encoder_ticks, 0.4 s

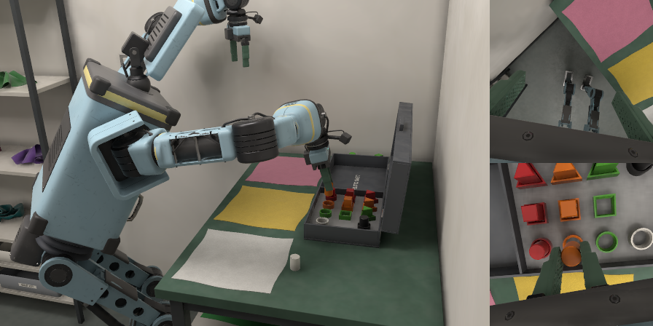R joints 138 45 -109 94 87 -79 79, 602 -299 104, 22 -13 -97, -51 -86 0, 23. L joints 170 27 -111 72 129 -106 44, 518 193 393, 1 0 -100, 0 -100 0, 110. Torso joints 344. Base. Camera -47 -1478 718, 30 88 -37, 94 -34 -5
3623,2565,805,3114,3033,1149,2942,23,3977,2350,789,2873,3517,845,2544,110,344,0,0,2048

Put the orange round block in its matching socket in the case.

3600,2564,802,3116,3015,1169,2952,17,3977,2351,789,2873,3517,846,2544,110,344,0,0,2048
